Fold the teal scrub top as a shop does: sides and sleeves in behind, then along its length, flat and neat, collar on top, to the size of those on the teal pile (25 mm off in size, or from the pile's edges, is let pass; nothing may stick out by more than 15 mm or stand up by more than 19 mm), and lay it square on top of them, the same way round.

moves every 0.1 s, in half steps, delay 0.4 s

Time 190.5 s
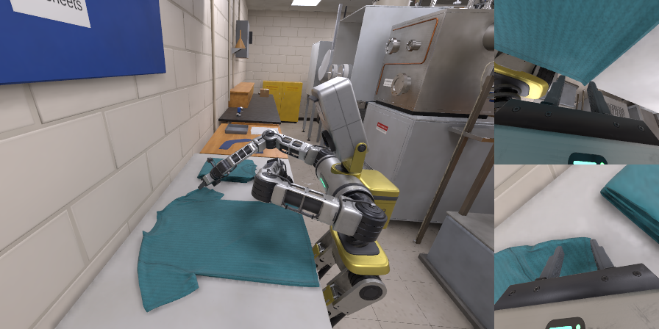C524 R444654521444573539557500582051e533587532 L558649482545589510478500598043e518588407

R501510498 L513522514
R500510500 L511526512
R500510500 L509528511
R500510500 L507530510
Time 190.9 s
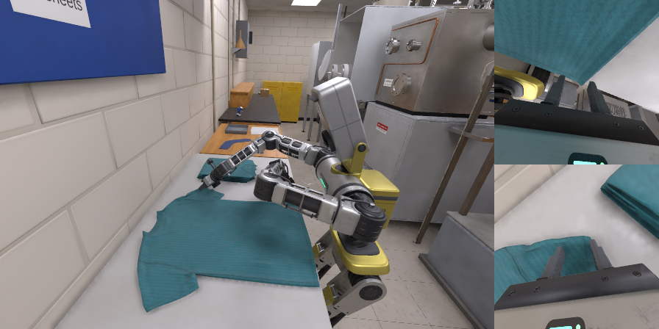C524 R444657521444573539557500582044e533588532 L562653487546588509479500598043e520591412

R500508500500500500497 L504522507
L501510502502500501497
L500502500500500500509
hold
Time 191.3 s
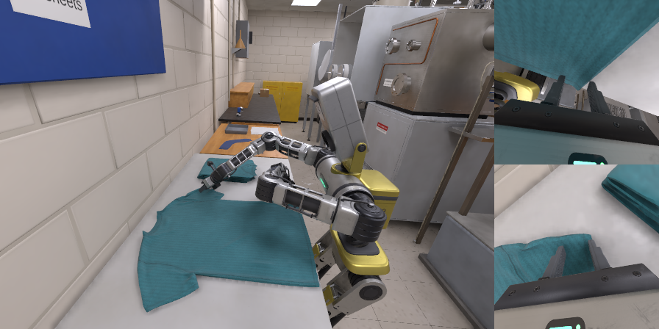C524 R444659521444573539557500582044e532589532 L564658489546588509479500598043e521594415

hold
hold
R499504498500500500492 L499502496500500500490
R495504494500500500490 L500502492500500500490
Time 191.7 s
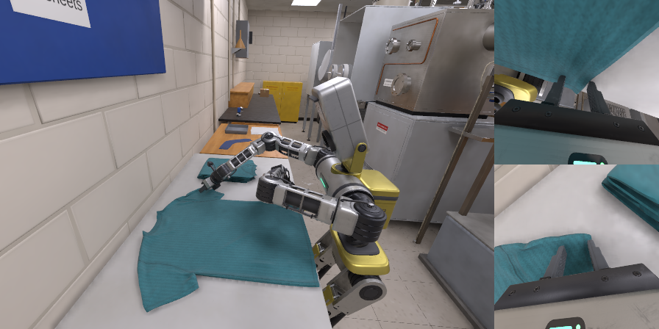C524 R444660521444573539557500582041e532590532 L565660490546588510479500598042e522596416

R495504494501500498495 L501502490500500500496
R495504494499500498490 L502502492500500500490
R495504494 L502502494
R498504493500500500495 L500502494500500500494
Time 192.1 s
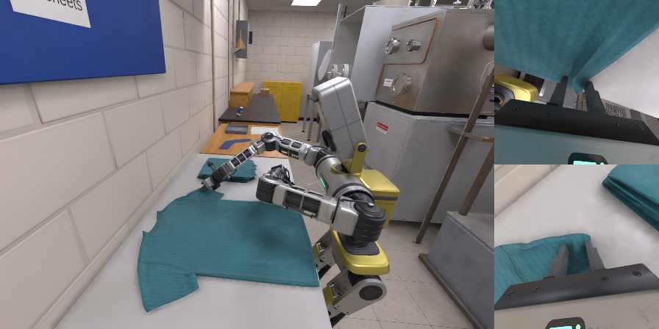C524 R444660520443573539557500582031e532590531 L565660489546588509479500598032e522596416

R498504493 L500502492
R497504495500500500494 L500502492500500500494
R495504494 L502502494
R495504494498500499496 L502504494500500500496
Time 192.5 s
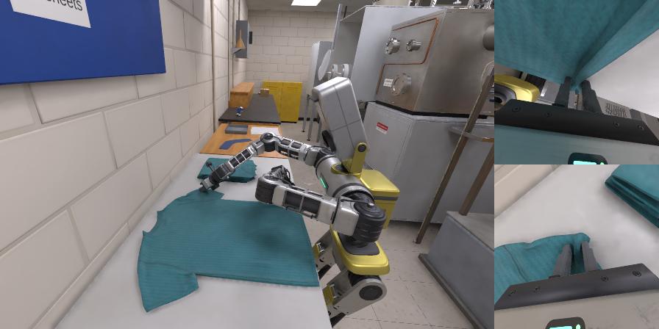C524 R443660519444573539557500582017e531590530 L565660488546588509479500598017e521595415

R495504494 L500504492
R497504495 L500504492
R497504495 L500502494
R497504495
